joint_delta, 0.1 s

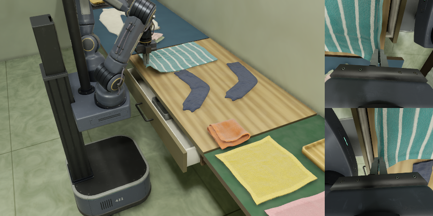R joints -20 32 29 113 -32 59 -21, 318 12 213, -3 0 -100, 100 -1 -3, 3. L joints -18 5 -15 126 -23 54 -73, 320 229 213, -3 0 -100, -100 1 3, 4. Torso joints 419. Base. Camera -198 -1465 1032, 31 75 -59, 92 -40 -4

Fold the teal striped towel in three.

R516477537460590597456498 L485468516456532650491497 B500500500
